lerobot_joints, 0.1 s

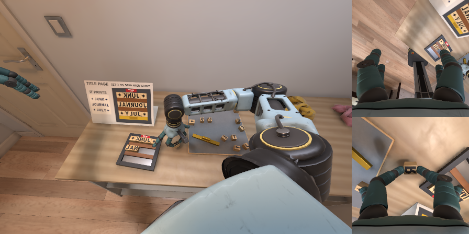R joints 55 64 -73 127 69 -87 -26, 365 -219 68, -1 0 -100, 5 100 0, 21, tips 19 -18 131, 19 19 131, -19 94 114, -19 -94 114. L joints 128 18 -122 56 -51 97 -60, 564 169 381, 0 0 -100, 0 -100 0, 112, tips 19 66 131, 19 -66 131, -19 -66 131, -19 66 131. Torso joints 705. Base. Head -36 50. Camera 116 -46 601, 52 -38 -77, -59 -81 0
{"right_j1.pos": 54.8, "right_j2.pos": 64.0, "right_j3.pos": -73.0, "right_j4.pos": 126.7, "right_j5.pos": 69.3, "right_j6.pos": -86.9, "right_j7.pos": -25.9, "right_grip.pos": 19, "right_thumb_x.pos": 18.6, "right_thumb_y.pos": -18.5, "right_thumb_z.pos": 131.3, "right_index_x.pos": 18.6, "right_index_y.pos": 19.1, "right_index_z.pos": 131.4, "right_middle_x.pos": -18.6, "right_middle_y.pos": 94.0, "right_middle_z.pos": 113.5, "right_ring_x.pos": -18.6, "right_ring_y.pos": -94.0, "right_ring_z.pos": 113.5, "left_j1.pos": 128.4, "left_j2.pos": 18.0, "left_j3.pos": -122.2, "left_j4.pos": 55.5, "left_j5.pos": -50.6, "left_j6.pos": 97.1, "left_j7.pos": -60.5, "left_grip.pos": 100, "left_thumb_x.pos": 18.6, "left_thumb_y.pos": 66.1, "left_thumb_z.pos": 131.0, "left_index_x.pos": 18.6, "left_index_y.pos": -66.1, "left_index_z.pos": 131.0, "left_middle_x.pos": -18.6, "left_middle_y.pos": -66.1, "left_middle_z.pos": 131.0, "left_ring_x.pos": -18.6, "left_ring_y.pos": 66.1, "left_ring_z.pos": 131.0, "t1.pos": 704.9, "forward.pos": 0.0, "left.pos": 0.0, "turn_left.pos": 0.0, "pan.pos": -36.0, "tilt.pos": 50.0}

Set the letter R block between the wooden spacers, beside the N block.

{"right_j1.pos": 59.1, "right_j2.pos": 48.9, "right_j3.pos": -75.6, "right_j4.pos": 117.6, "right_j5.pos": 67.8, "right_j6.pos": -90.7, "right_j7.pos": -38.9, "right_grip.pos": 6, "right_thumb_x.pos": 18.6, "right_thumb_y.pos": -13.0, "right_thumb_z.pos": 130.0, "right_index_x.pos": 18.6, "right_index_y.pos": 9.1, "right_index_z.pos": 128.3, "right_middle_x.pos": -18.6, "right_middle_y.pos": 94.2, "right_middle_z.pos": 113.3, "right_ring_x.pos": -18.6, "right_ring_y.pos": -94.2, "right_ring_z.pos": 113.3, "left_j1.pos": 128.4, "left_j2.pos": 18.0, "left_j3.pos": -122.1, "left_j4.pos": 55.5, "left_j5.pos": -50.6, "left_j6.pos": 97.2, "left_j7.pos": -60.5, "left_grip.pos": 100, "left_thumb_x.pos": 18.6, "left_thumb_y.pos": 66.1, "left_thumb_z.pos": 131.0, "left_index_x.pos": 18.6, "left_index_y.pos": -66.1, "left_index_z.pos": 131.0, "left_middle_x.pos": -18.6, "left_middle_y.pos": -66.1, "left_middle_z.pos": 131.0, "left_ring_x.pos": -18.6, "left_ring_y.pos": 66.1, "left_ring_z.pos": 131.0, "t1.pos": 704.4, "forward.pos": 0.1, "left.pos": -0.1, "turn_left.pos": 0.0, "pan.pos": -36.0, "tilt.pos": 50.0}
